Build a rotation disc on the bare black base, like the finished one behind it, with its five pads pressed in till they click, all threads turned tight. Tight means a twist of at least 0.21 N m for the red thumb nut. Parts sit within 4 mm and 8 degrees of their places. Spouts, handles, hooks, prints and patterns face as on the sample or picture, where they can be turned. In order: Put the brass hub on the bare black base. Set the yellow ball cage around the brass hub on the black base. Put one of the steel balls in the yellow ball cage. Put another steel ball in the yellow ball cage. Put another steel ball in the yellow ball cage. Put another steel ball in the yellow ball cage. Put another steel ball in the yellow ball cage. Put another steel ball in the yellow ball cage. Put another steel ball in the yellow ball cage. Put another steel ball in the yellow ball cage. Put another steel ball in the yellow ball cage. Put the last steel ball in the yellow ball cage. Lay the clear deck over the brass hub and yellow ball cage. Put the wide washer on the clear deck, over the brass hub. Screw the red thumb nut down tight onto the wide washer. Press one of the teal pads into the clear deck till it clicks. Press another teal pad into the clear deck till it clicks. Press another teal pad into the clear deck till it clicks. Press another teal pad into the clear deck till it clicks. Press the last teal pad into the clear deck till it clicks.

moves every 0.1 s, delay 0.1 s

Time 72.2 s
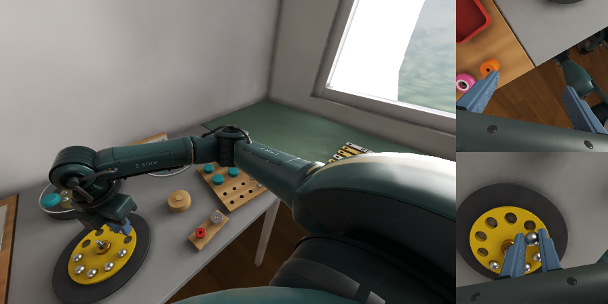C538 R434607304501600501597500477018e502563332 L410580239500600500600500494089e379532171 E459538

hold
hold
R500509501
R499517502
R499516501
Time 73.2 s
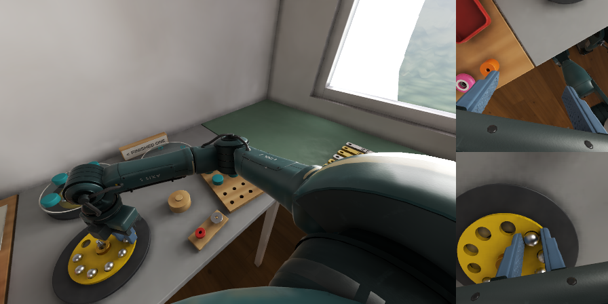C538 R433618304500600500597500477024e503568331 L410580239500600500600500494089e379532171 E459538

hold
R500488500
R500476500
R504470503
R511472507500500500506
R524480516
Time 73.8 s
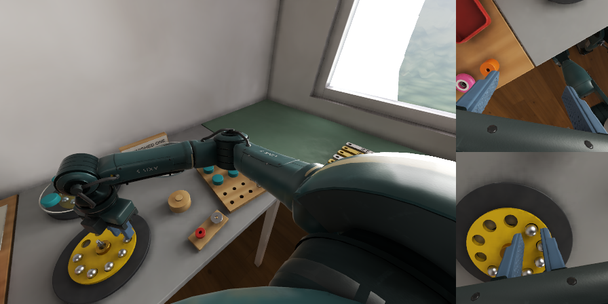C538 R433611304500600500597500477024e503564332 L410580239500600500600500494089e379532171 E459538

R536491523
R544497527
R546500529
R546500529
R546500529
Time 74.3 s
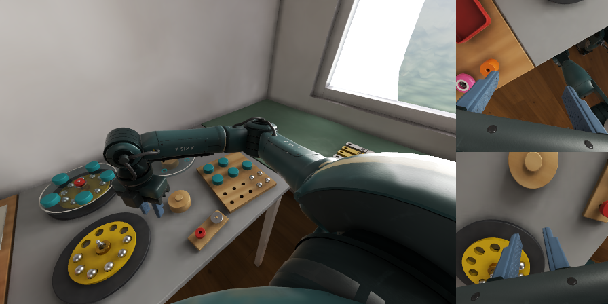C538 R453604316500600501597500477030e523562340 L410580239500600500600500494089e378532171 E459538

R547500529
R546500529
R546500529
R546500529
R546500530
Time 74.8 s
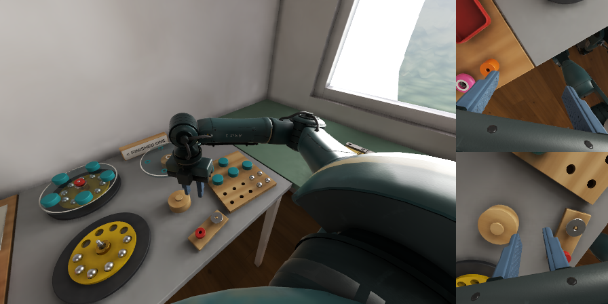C538 R476604330500600500597501477030e552559342 L410580239500600500600500494089e379532171 E459538

R547500530
R547500529
R547500529
R546500529
R545501529
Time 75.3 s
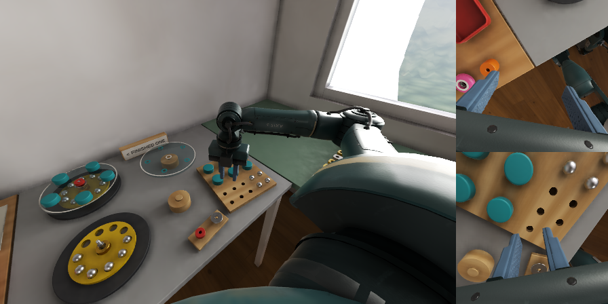C538 R504604347500600500597500477030e578553334 L410580239500600500600500494089e378532171 E459538

R540506526501500499500
R533513520
R520517512
R508518505
R502512501
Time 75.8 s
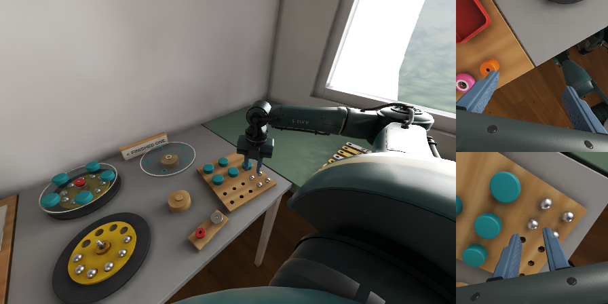C538 R522609359500600500597500477030e590548326 L410580239500600500600500494089e378532171 E459538

hold
hold
hold
R499510500
R498519500
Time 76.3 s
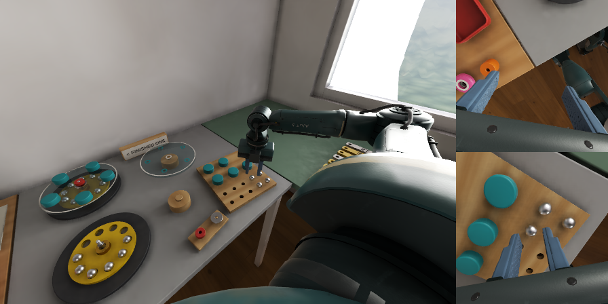C538 R523612359500600500597500477030e590548326 L410580239500600500600500494089e379532171 E459538

R499518499
R499511500
R500505500
hold
hold
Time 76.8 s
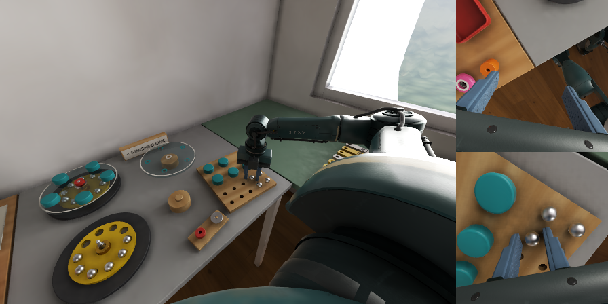C538 R522619359500600500597500477030e589550327 L410580239500600500600500494089e379532171 E459538

R500500500500500500484
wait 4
R500500500500500500495
hold
hold
R500489500
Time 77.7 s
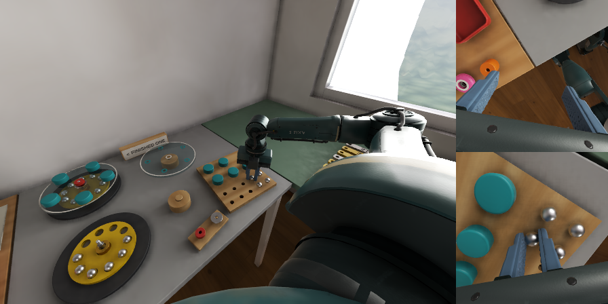C538 R522619359500600500597500477018e589550327 L410580239500600500600500494089e379532171 E459538

R499477500
R498470499
R495470498
R485475493
R473482486e485502512
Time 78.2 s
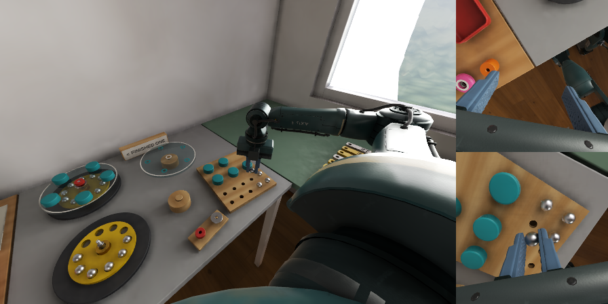C538 R522609359500600500597500477018e589548326 L410580239500600500600500494089e378532171 E459538

R462491480
R456497477
R454500476499500501500
R453500476
R453500475
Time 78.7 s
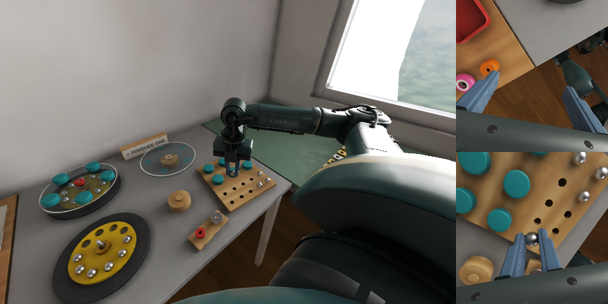C538 R504603350500600500597500477018e576553335 L410580239500600500600500494089e379532171 E459538

R454501475
R454500476
R454500476e453504509
R454500476e450504505
R454500476e449506501
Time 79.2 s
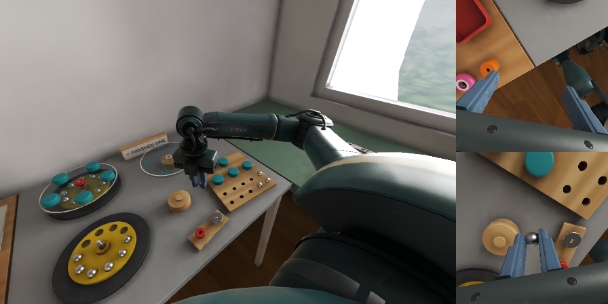C538 R476603335500600500597500477018e550558342 L410580239500600500600500494089e378532171 E459538

R454500476e451505498
R454500476e451502495
R454499476
R454500475
R454500476
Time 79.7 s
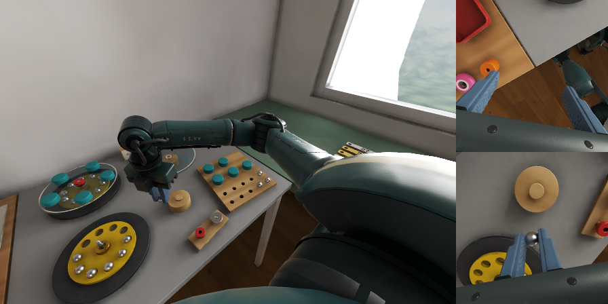C538 R451602322500600500597500477018e522560341 L410580239500600500600500494089e379532171 E459538

R455501477
R462507480
R470513484
R483517491
R493518496
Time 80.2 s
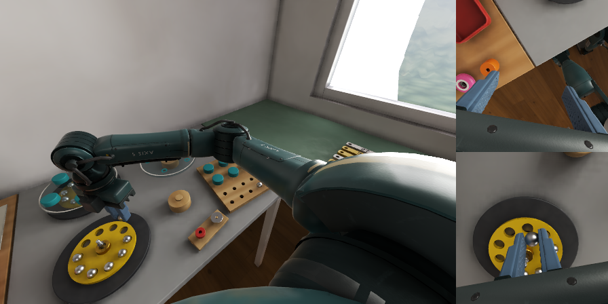C538 R430604312500600500597500477018e500560332 L410580239500600500600500494089e379532171 E459538

R499511500
R500503500
hold
hold
R501507500
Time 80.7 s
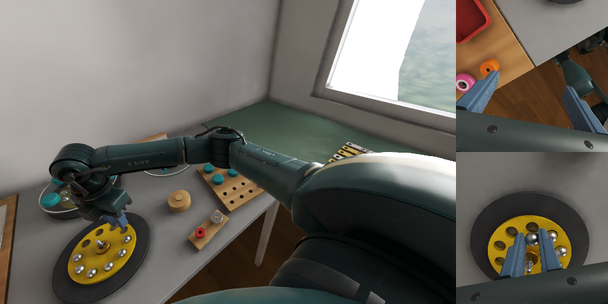C538 R427610310500600500597500477018e499563330 L410580239500600500600500494089e379532171 E459538

R500513499
R500515500
R500513500
R500510500
R500506500500500500510
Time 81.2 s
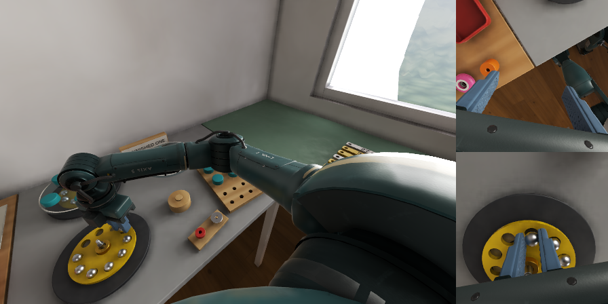C538 R427616310500600500597500477018e500565330 L410580239500600500600500494089e379532171 E459538

R500503500500500500506
hold
hold
hold
hold
R500489500
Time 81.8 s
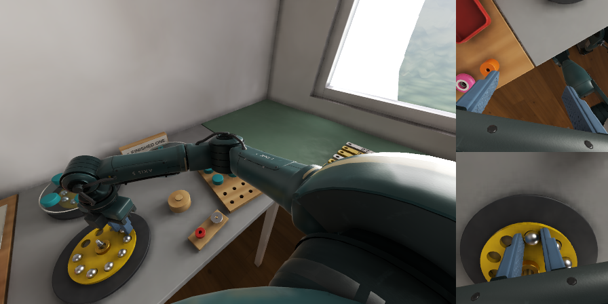C538 R427618310500600500597500477024e500566330 L410580239500600500600500494089e379532171 E459538

R501478500
R504472501
R509473504500500500506
R521480509
R534488514
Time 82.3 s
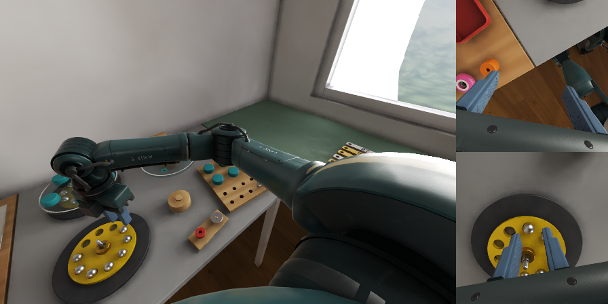C538 R429607311500600500597500477030e501561332 L410580239500600500600500494089e379532171 E459538

R543495518499501500500
R547499519
R547500519
R547500519
R548500519
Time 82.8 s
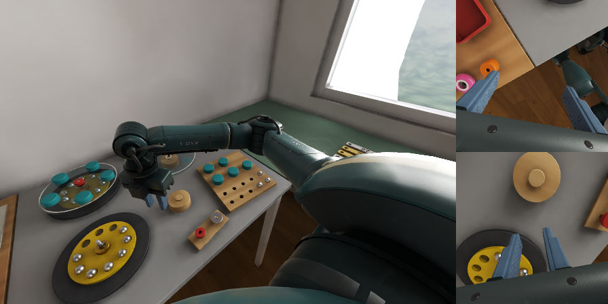C538 R454604321499600500597501476030e523561341 L410580239500600500600500494089e379532171 E459538

R549500519
R547500519500500499500
R548500520
R548500520
R547500519
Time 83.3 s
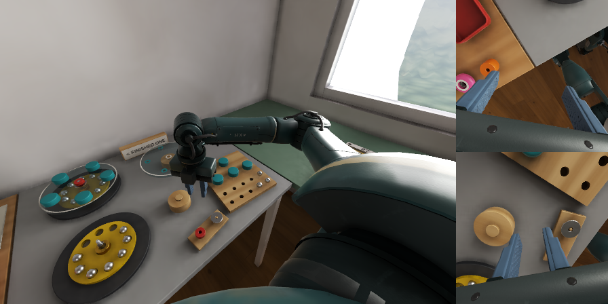C538 R481604331499600500597501476030e552559342 L410580239500600500600500494089e379532171 E459538

R547500519
R547500519
R548500520
R549500520
R548500519
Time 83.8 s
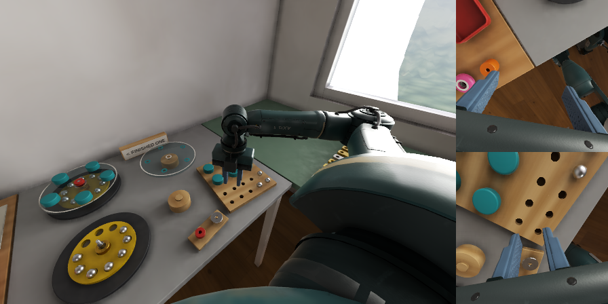C538 R506604341499600499597500476030e579552333 L410580239500600500600500494089e378532171 E459538

R547501519501500499500
R540507517
R532513513
R519517508
R508517503
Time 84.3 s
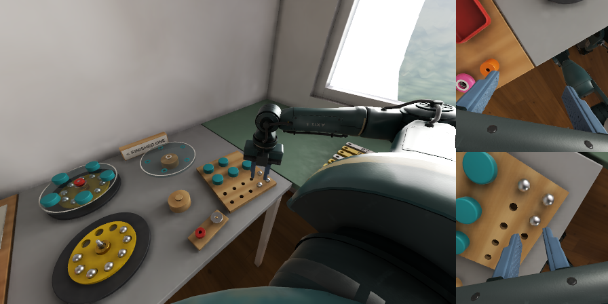C538 R528608349500600500597500476030e596544321 L410580239500600500600500494089e379532171 E459538

R501511500
hold
R500500500
hold
R500501501
R500510501
R500519502
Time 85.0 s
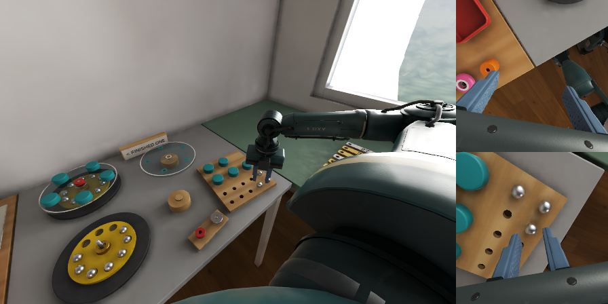C538 R529612350500600500597500476030e596544320 L410580239500600500600500494089e379532171 E459538

R500518502
R499511500
R500505500
hold
hold
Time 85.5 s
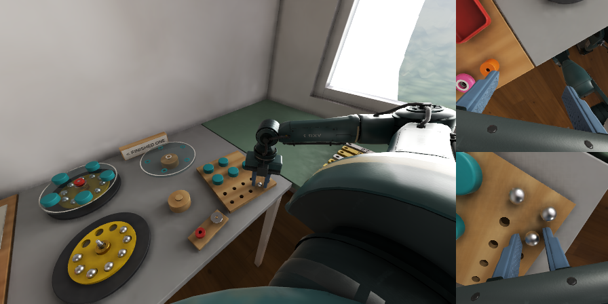C538 R528619350500600500597500476030e595545321 L410580239500600500600500494089e379532171 E459538

R500500500500500500484
hold
hold
hold
hold
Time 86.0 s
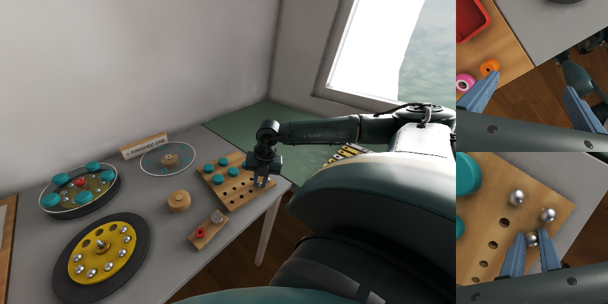C538 R528619350500600500597500476019e595545321 L410580239500600500600500494089e379532171 E459538

hold
R500488500500500500495
R499476500
R497469499
R492469497
R479476493
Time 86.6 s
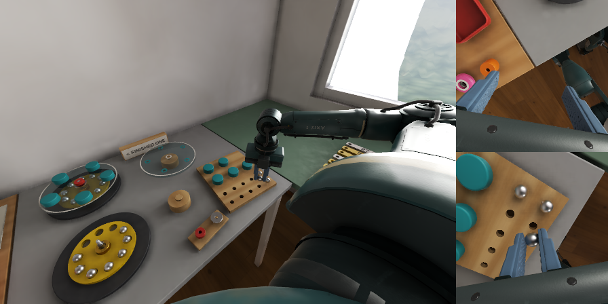C538 R528610350500600500597500476018e596544320 L410580239500600500600500494089e379532171 E459538

R465485488
R455494484e469516526
R450499482499500500500e461516528
R447500481
R447500481
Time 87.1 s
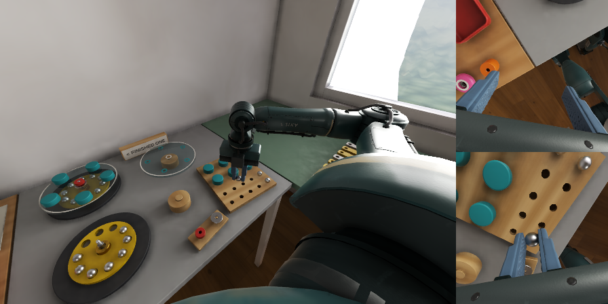C538 R506603343500600500597500476018e583550331 L410580239500600500600500494089e378532171 E459538

R449500481500500501500
R448500481
R448500481
R448500481e446506509
R448500481
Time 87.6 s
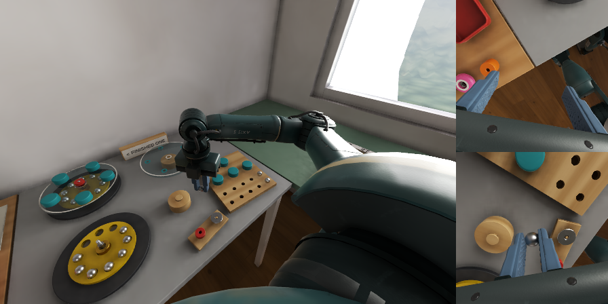C538 R478603333500600500597500476018e555559342 L410580239500600500600500494089e378532171 E459538

R449500481
R448501481
R449500481
R448500481
R448500481
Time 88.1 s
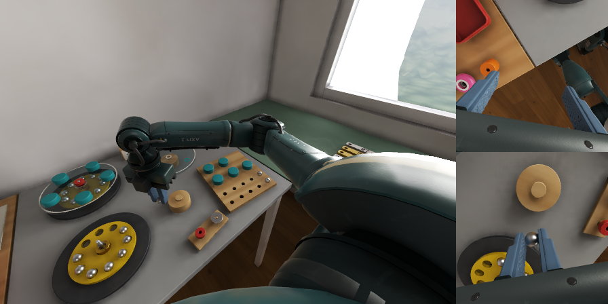C538 R450603323500600500597499476018e524561341 L410580239500600500600500494089e378532171 E459538

R449500482
R450500482
R455505484
R463511487
R477516493
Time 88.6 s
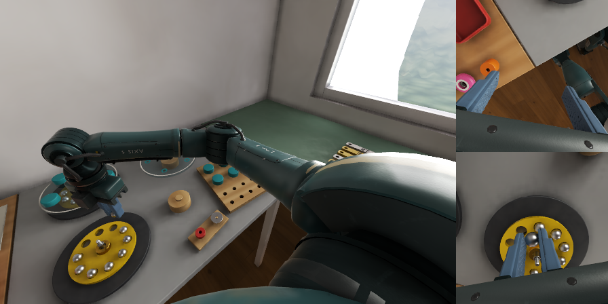C538 R425604314501600500597499476018e498559330 L410580239500600500600500494089e379532171 E459538

R490518497
R498512500
hold
hold
hold
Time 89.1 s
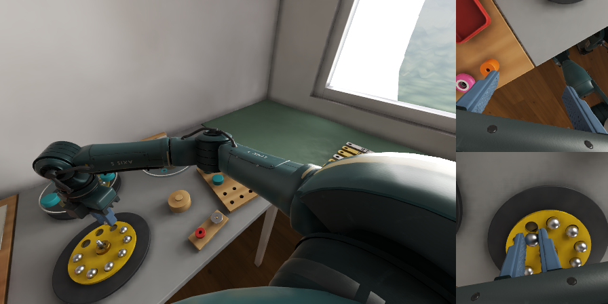C538 R419610312500600500597500476018e492561326 L410580239500600500600500494089e379532171 E459538

R500507500
R499514500
R499516500500499500500
R500513501
R501510500
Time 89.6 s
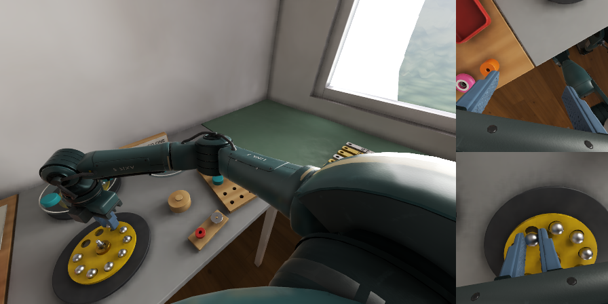C538 R418615312500600500597500477018e492563325 L410580239500600500600500494089e379532171 E459538

R501507500500500500510
R500503500500500500506
hold
hold
hold
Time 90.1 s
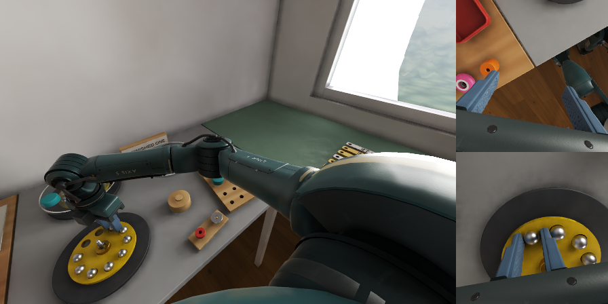C538 R419618312500600500597500477024e493565325 L410580239500600500600500494089e378532171 E459538

hold
R500489500
R500477501
R503471502
R510472504500501500506
R523479511
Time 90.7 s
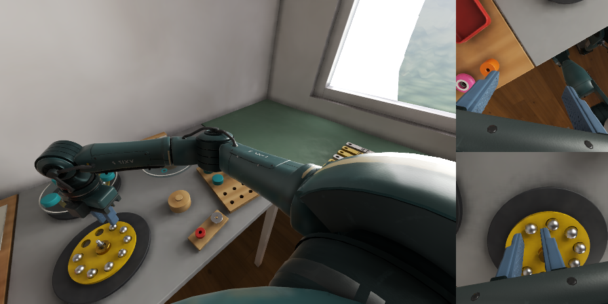C538 R419610312500600500597500477024e493561326 L410580239500600500600500494089e379532171 E459538

R536489518
R544496522
R547499522
R547500522
R548500522
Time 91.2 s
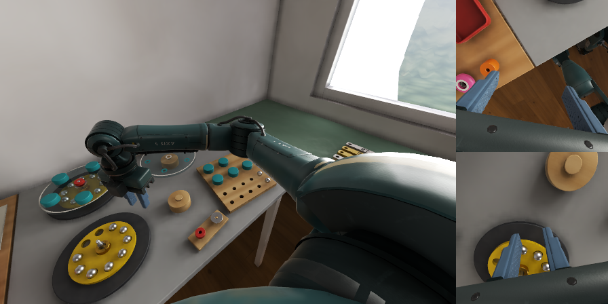C538 R441604322499600500597501476030e511560337 L410580239500600500600500494089e379532171 E459538

R548500522
R548500523
R548500523
R547500523
R548500523500500499500
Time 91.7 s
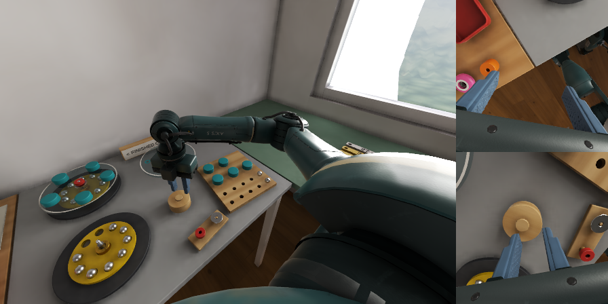C538 R467604335499600500597501476030e539560343 L410580239500600500600500494089e379532171 E459538

R548500523
R548500523
R548500523
R549500523
R548499523
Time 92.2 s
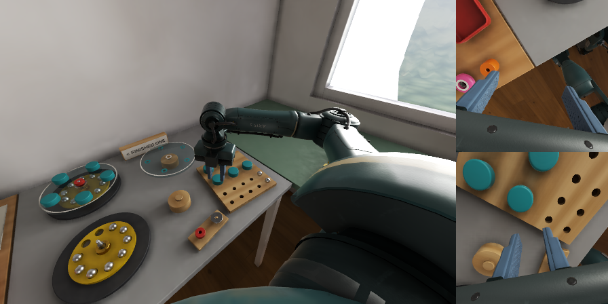C538 R494604347500600500597500476030e566556339 L410580239500600500600500494089e378532171 E459538

R548500523
R548500523501500499500
R548500523
R547501523
R541507519
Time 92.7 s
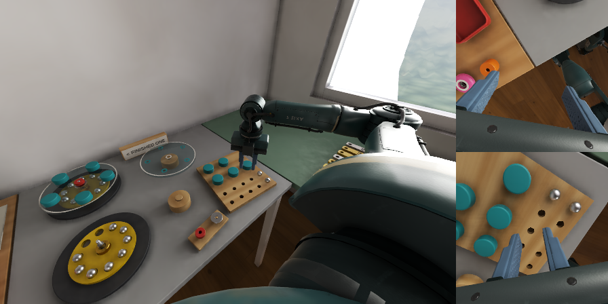C538 R520604359500600500597500476030e587549329 L410580239500600500600500494089e378532171 E459538

R532514515
R518519508
R507518503
R501512501
hold
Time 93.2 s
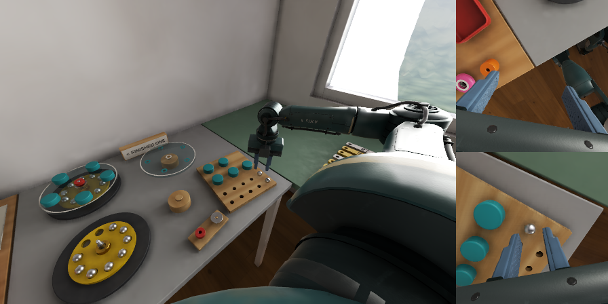C538 R531611364500600500597500476030e593546323 L410580239500600500600500494089e379532171 E459538

hold
hold
R499509500
R498518500
R499517500
R499511500
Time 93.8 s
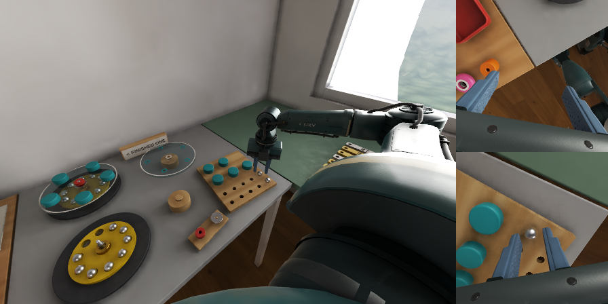C538 R531616364500600500597500476030e593547324 L410580239500600500600500494089e379532171 E459538

R500505500
hold
hold
R500500500500500500484
hold
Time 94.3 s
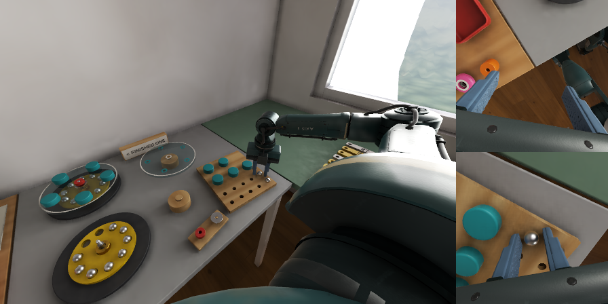C538 R531619364500600500597500476030e592548324 L410580239500600500600500494089e378532171 E459538

hold
hold
hold
hold
R500500500500500500495
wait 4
R500489500
R500477500
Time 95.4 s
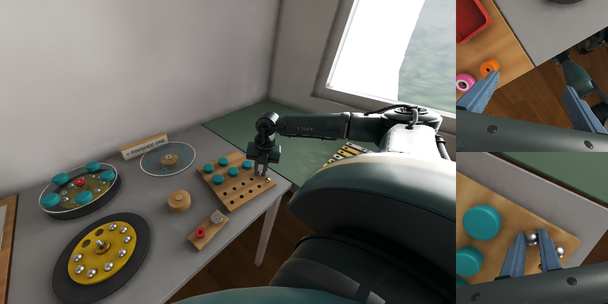C538 R531618364500600500597500476018e592548324 L410580239500600500600500494089e379532171 E459538

R498470500
R494470498
R483476493
R471483486
R460491481
